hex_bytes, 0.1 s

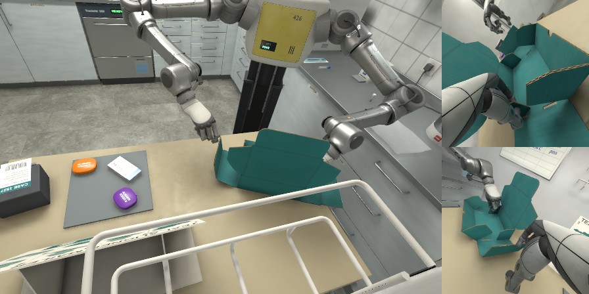R 23 570 588, 22 97 -6, 62 -19 -77, 35, tips 13 13 128, 16 82 124, 7 47 80, -11 43 71. L 359 653 475, -5 93 -36, 99 10 11, 0, tips 18 -42 121, 20 -55 123, 7 -50 65, -11 -46 60. Base. Camera 686, 9 72 69, 99 -12 0

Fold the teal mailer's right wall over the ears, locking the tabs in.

8047808627FE8449228598007D77F780783A828800800800800800800800800800800800800FFF800800800800800800800800800800800800800800800
